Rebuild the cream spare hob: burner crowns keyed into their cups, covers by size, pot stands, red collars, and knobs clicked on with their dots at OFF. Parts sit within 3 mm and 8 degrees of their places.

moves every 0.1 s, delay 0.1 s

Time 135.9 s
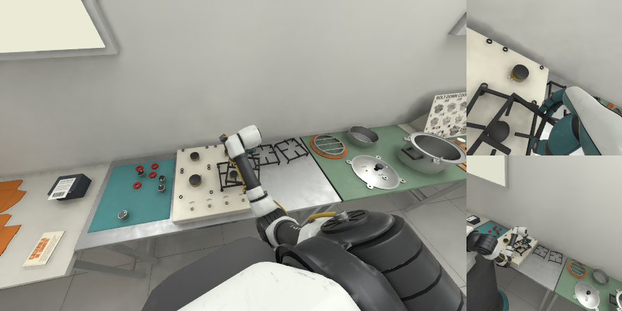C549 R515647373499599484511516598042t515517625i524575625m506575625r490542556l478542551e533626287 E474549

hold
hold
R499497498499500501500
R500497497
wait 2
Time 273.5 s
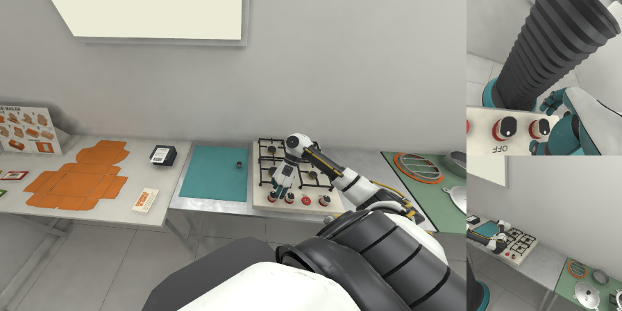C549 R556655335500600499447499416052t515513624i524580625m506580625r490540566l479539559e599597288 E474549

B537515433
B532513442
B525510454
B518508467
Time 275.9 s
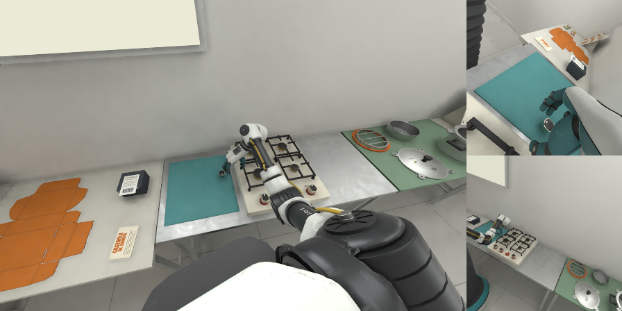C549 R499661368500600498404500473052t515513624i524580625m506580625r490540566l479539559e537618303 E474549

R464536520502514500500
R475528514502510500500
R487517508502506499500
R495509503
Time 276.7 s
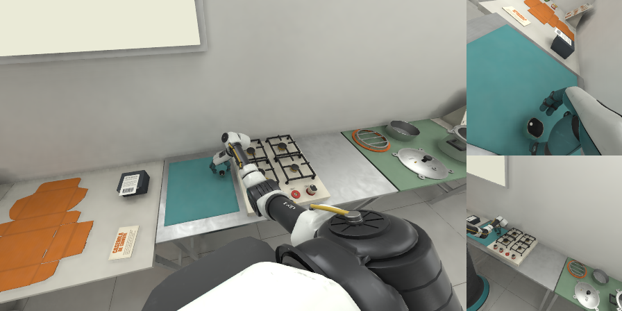C549 R485676376501600500400501491052t515513624i524580625m506580625r490540566l479539559e526614306 E474549

hold
hold
hold
R501498498
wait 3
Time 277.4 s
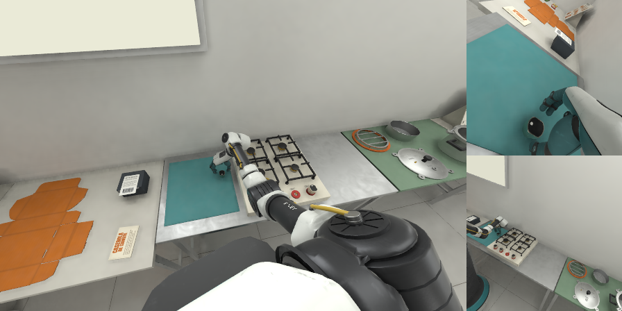C549 R485676376501600500400501491052t515513624i524580625m506580625r490540566l479539559e526614306 E474549

R500502498
R500506498
R500509497501500501500
R500509497
R500508498
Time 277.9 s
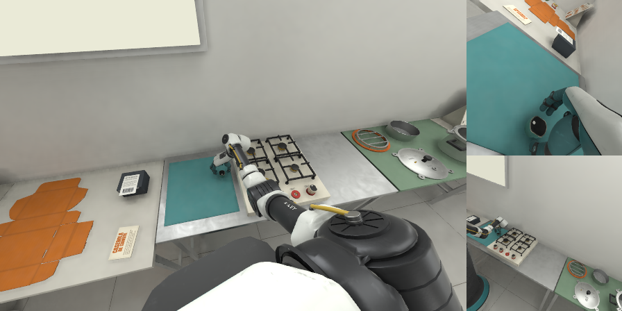C549 R485678375500600500400500491052t515513624i524580625m506580625r490540566l479539559e527614305 E474549

R500507499
R499505499
R500503498
R500500499
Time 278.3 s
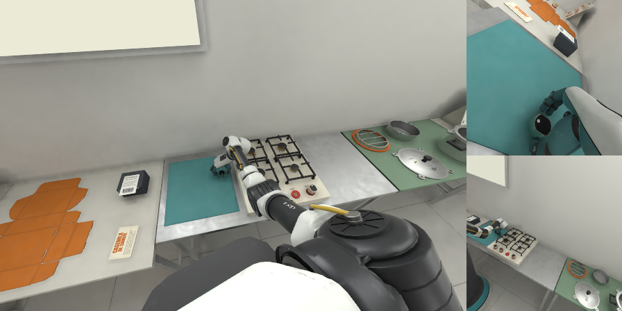C549 R485682375500600500400500491052t515513624i524580625m506580625r490540566l479539559e526614306 E474549

R500499499
hold
hold
Rt500505500i500495500m500495500
R499497498
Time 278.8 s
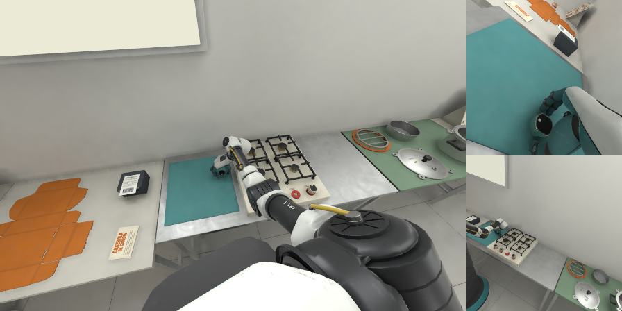C549 R485682375500600500400500491048t515515624i524578625m506578625r490540566l479539559e526614306 E474549

Rt500505500i500495500m500495500
Rt500504500i500495500m500495500
R500498499t500504500i500495500m500495500
Ri500495500m500495500
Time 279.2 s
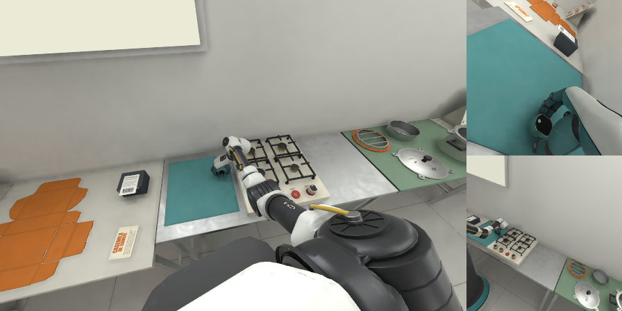C549 R485682375500600500400500491036t516520624i524572625m506572625r490540566l479539559e526614306 E474549

Rt499504500i500495500m500495500
Rt499504500i500495500m500495500
Rt500504500i500495500m500495500
Rt500501500i500494500m501500500
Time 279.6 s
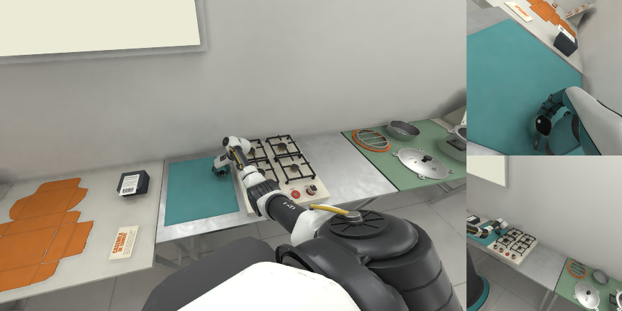C549 R485682375500600500400500491029t515523624i524567626m506567626r490540566l479539559e526614306 E474549

Rt501507499i500496499m500497499
R500496499t501516496i499494498m500494497r500500497l500500498
R501494498500501500500t502523493i498491496m499490496l501500497
R502490497500503500500t502522494r500500497
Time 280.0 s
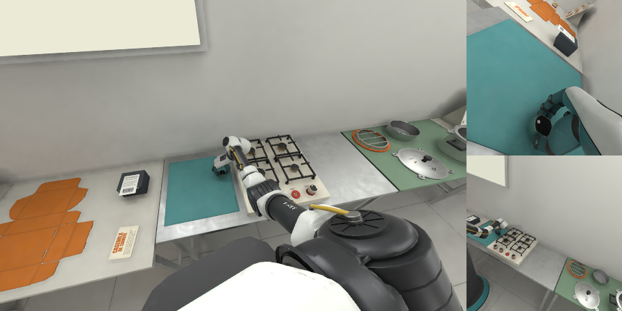C549 R486681375500600500400500491027t515525624i524567625m506567625r490540564l479539558e526614305 E474549

R508483495500509500500i499488497m500489496r500500497l501501497
R515474493500515500500r500500497
R524467490500521500500l500500498
R528463487500525500500t502521494r500500497l500500498
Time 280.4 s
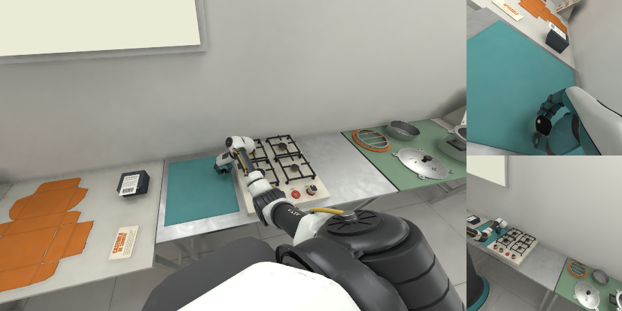C549 R492671373500600500401500512026t515525624i524566626m507567625r490540560l479540555e534621297 E474549

R533460485500531500500
R538457483499537500500r500501497l500501498
R542458482499541500500
R543464481500542500500
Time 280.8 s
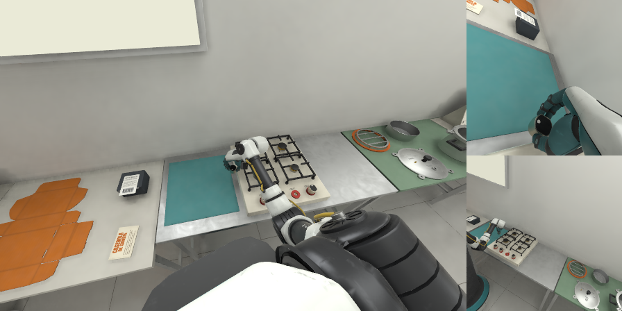C549 R507656367500600500418500557026t515525624i524566626m507567625r491541557l479540552e551627284 E474549

R543473481500543500500r499501499l500501499
R543483481500543500500
R544491482499543500500
R544496482499542500500m499490497r500502499l500501499
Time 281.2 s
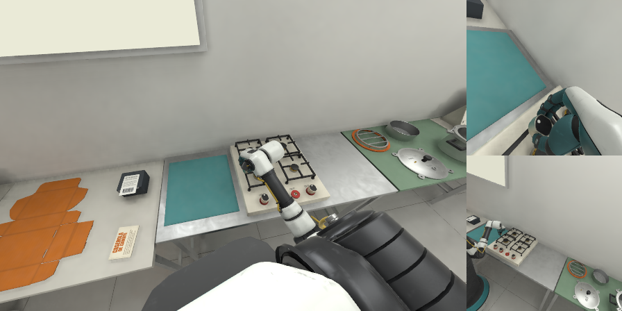C549 R521650361499600500455500589026t515525624i524566626m507567625r490541557l478541552e564628271 E474549

R544498483500542499500
R544500483500542499500
R544501483500543499500
R544502482499543499500
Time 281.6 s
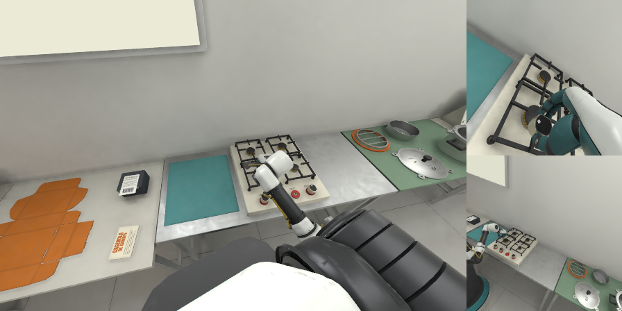C549 R540650353499600500515500599026t515525624i524566626m506567625r490543556l478542551e571627262 E474549

R544503482499543499500
R544505483499543499500
R545507483499543499500
R546509482499544499500
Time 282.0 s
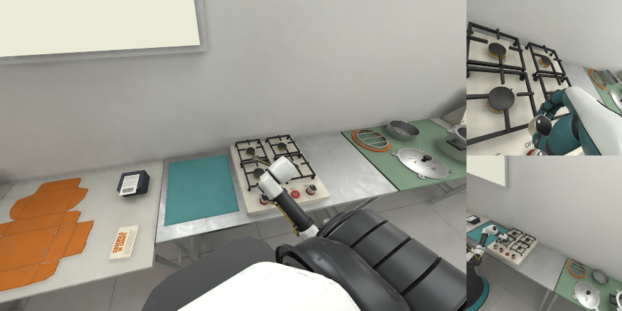C549 R555652348499600500560501580026t515525624i524566626m506567625r490543556l478542551e577624259 E474549

R546511482499545499500
R544514482499542499500
R537515485499536499500
R529514489499528499500
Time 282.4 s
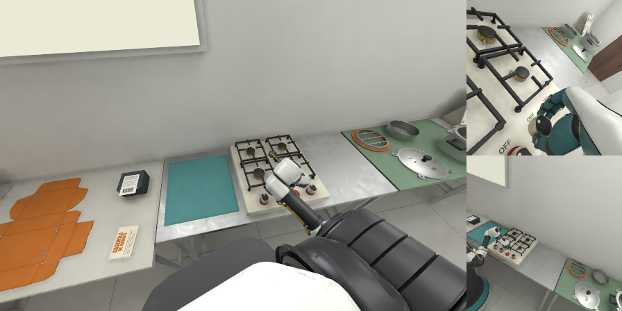C549 R571657341499600500593501538026t515525624i524566626m506567625r490543556l478542551e586619261 E474549

R519511493500519499500
R510506496500510499500
R503503498499504499500
hold
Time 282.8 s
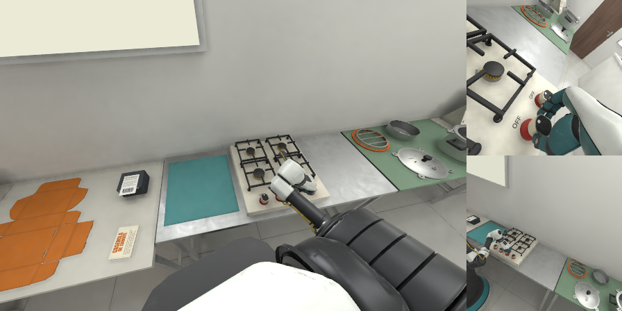C549 R577660339499600500598501520026t515525624i524566626m506567625r490543556l478542551e588617261 E474549

hold
R498499500500500500500
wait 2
R499500501500501499500
R498501501
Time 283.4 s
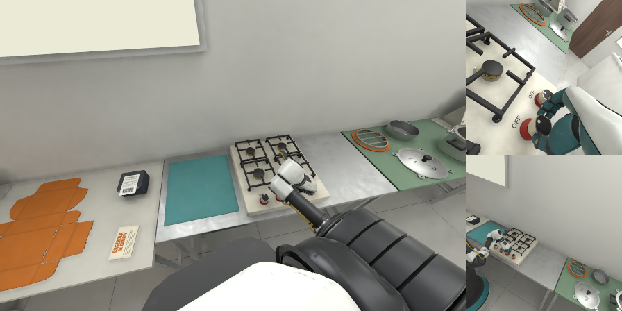C549 R577661339500600500598500520026t515525624i524566626m506567625r490543556l478542551e587618261 E474549

R498502501499501498500
R498502501
R499503501500501499500
R499503501
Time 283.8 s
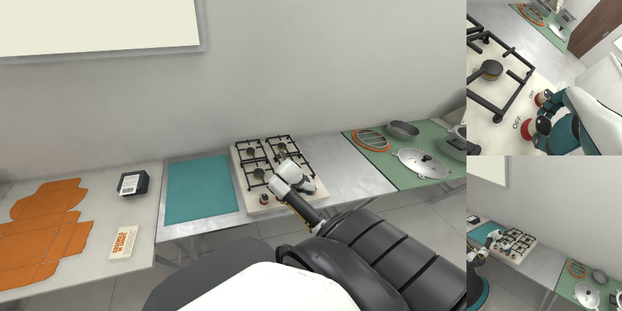C549 R577662339501600499598499519026t515525624i524566626m506567625r490543556l478542551e584620261 E474549

R499503500
R499503500
R499503500
R499503500
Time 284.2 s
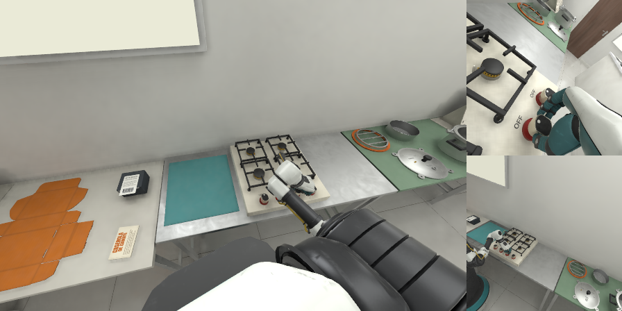C549 R577664339501600499598499518026t515525624i524566626m506567625r490543556l478542551e583621261 E474549

R498503500
R498504500
R498504500
R499503500
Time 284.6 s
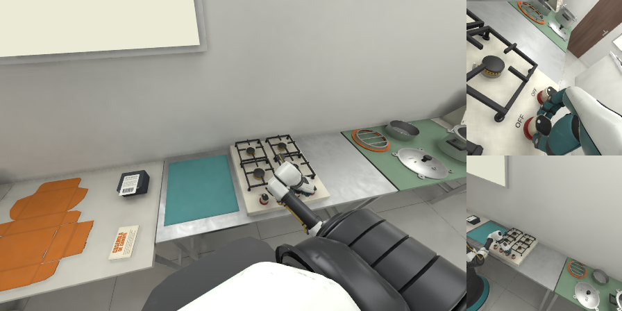C549 R577665339502600500598498518026t515525624i524566626m506567625r490543556l478542551e582621261 E474549

R499503500t504521494i497488496
hold
R499500500
R499498500
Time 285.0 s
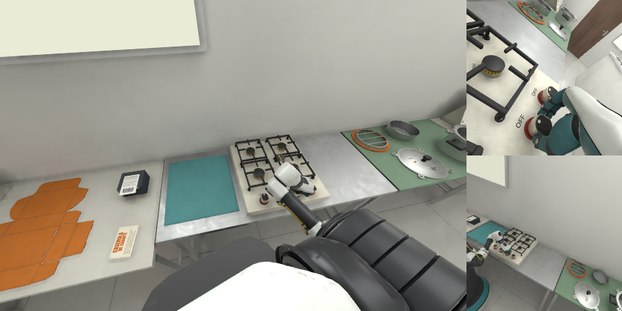C549 R577666339502600500598499518026t515525624i523566625m506567625r490543556l478542551e582621261 E474549

hold
R498498500
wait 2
R498497500t503517496i499490498m500492497
Rt501507499i500496499m500497499
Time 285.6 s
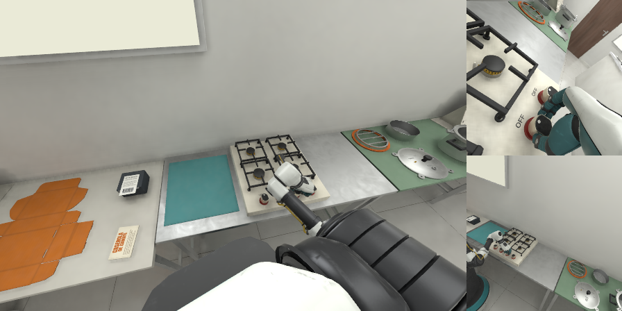C549 R577665339501600499598499518027t515525624i523567626m506567625r490543556l478542551e582621260 E474549

Rt500499500i500501500m500501500
R499497500t500497500i500503500m500503500
Rt500495500i499505500m500505500
R499497500t500489500i500512500m500512500r500499502l500499501
R499496500t500492500i500509500m500509500r500498506l501498505
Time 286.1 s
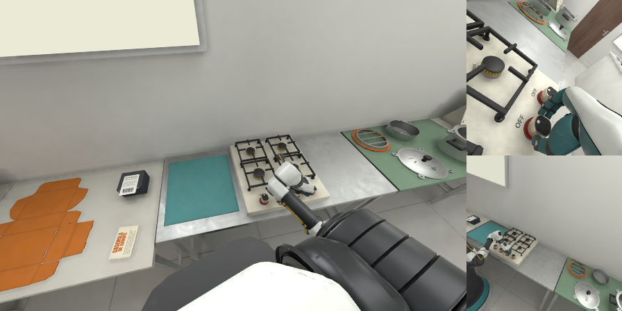C549 R577665339501600500598499518044t515517624i523576626m506576626r490542557l478542551e583621261 E474549

R498494500t500496500r500499505l500498504
R496488502500498500500i501501500r500499503l501498506
R492482504500494500500r500498504
R484474508500488500500l501499504
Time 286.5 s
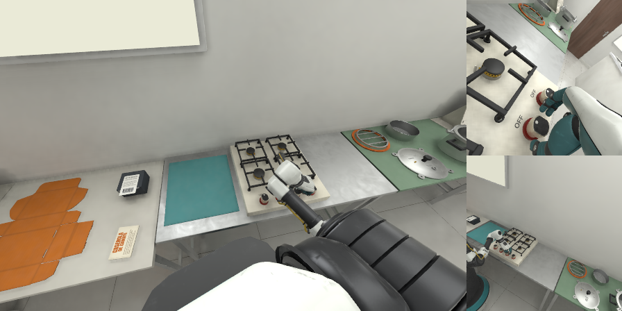C549 R575660340501600500597499523048t514515624i524578626m506579626r490540563l479539558e584620262 E474549

R476468512500482500500
R464465519500473501500r500500502
R456465523500466501500
R454468524500464500500r500501501
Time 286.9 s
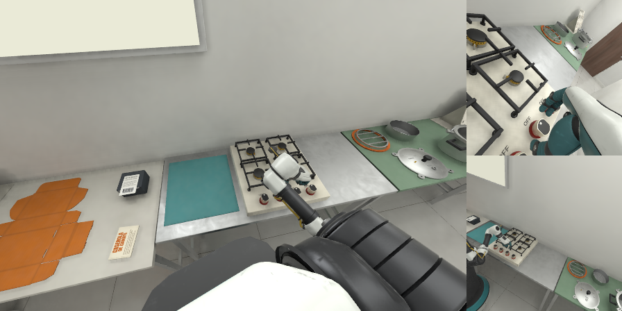C549 R564649346500600500586500552048t514515624i524578626m506579626r490539565l479539559e578623265 E474549

R457473522500467500500r500501501
R464479519500473500500
R473485514500479500500
R484491509500487500500
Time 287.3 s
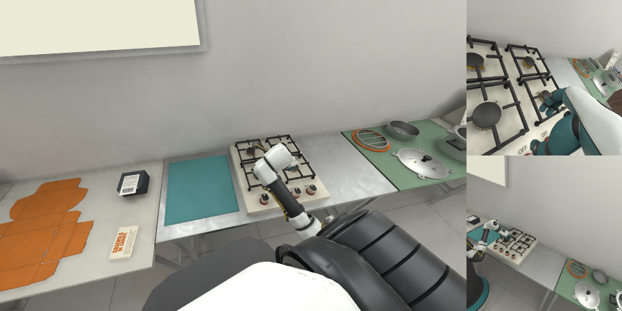C549 R550640354501600500561500579048t514515624i524578626m506579626r490540566l479539559e567627269 E474549

R491495504500493501500
hold
R498498500501499500500
hold
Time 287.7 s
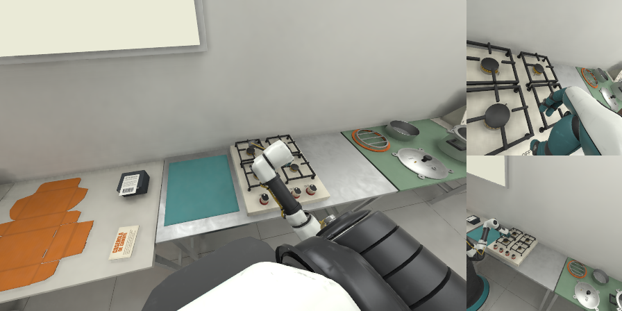C549 R548639355500600500555500583048t514515624i524578626m506579626r490540566l479539559e566627270 E474549

hold
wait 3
R498499500
hold
hold
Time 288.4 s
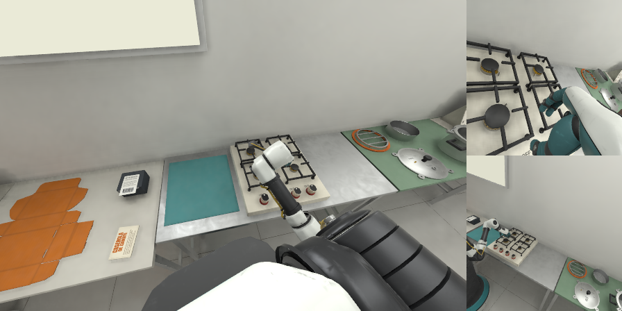C549 R548640355500600500555500583048t514515624i524578626m506579626r490540566l479539559e566628270 E474549

hold
hold
hold
hold
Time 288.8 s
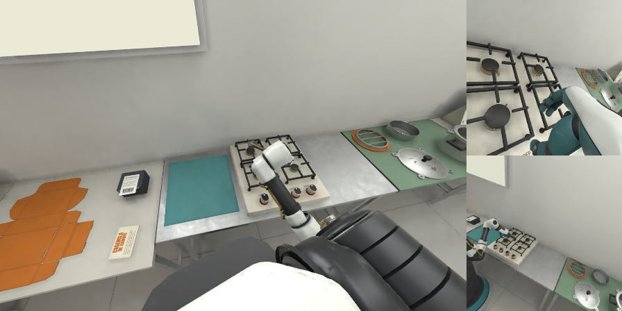C549 R548640355500600500555500583048t514515624i524578626m506579626r490540566l479539559e566628270 E474549

hold
hold
hold
hold
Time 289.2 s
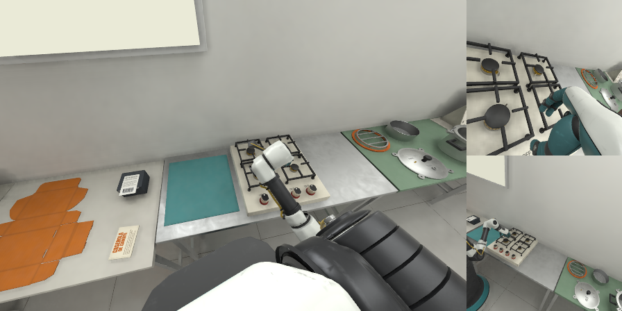C549 R548640355500600500555500583048t514515624i524578626m506579626r490540566l479539559e566628270 E474549

done
